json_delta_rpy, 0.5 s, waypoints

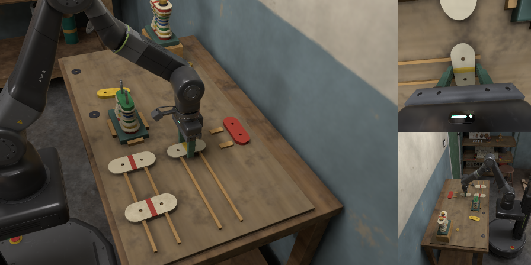R 539 -74 29, 0 1 -100, -5 100 1, 55. Camera 250 -843 823, 29 69 -67, 93 -36 4

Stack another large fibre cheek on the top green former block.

{"arm": {"position": {"x": -0.2, "y": 6.9, "z": 27.5}, "rotation": {"roll": -0.5, "pitch": -0.1, "yaw": -2.5}, "grip": 0.34}}
